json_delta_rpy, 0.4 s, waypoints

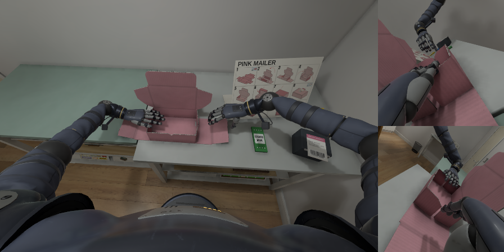R 494 -128 883, 0 28 -96, 1 96 28, 96, tips 15 -12 122, 21 104 125, 4 106 126, -13 107 122, -28 103 103. L 497 239 810, -7 -47 -88, -2 88 -47, 26, tips 51 -105 74, 27 -140 101, 4 -153 102, -17 -145 97, -39 -122 86. Base. Head 4 58. Camera 115 3 1458, 53 3 -85, 6 -100 0

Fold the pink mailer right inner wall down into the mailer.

{"right": {"position": {"x": 2.2, "y": 0.7, "z": -1.3}, "rotation": {"roll": -0.1, "pitch": 0.2, "yaw": 0.0}, "thumb": {"thumb_x": -0.3, "thumb_y": -0.1, "thumb_z": -0.1}, "index": {"index_x": 0.1, "index_y": 1.7, "index_z": -0.7}, "ring": {"ring_x": -0.2, "ring_y": 0.3, "ring_z": -0.2}, "little": {"little_x": -0.3, "little_y": 1.2, "little_z": -0.9}}, "left": {"position": {"x": -2.2, "y": 0.7, "z": -16.7}, "rotation": {"roll": 1.6, "pitch": 0.2, "yaw": 0.1}, "grip": 0.32, "thumb": {"thumb_x": -1.1, "thumb_y": 3.9, "thumb_z": 6.6}, "index": {"index_x": 0.5, "index_y": -2.9, "index_z": -3.8}, "middle": {"middle_x": -0.3, "middle_y": 0.2, "middle_z": -0.1}, "little": {"little_x": -0.6, "little_y": 1.5, "little_z": 1.8}}, "base": {"forward": 0.1, "left": 0.0, "turn_left": 0.0}, "head": {"pan": -0.1, "tilt": -0.1}}
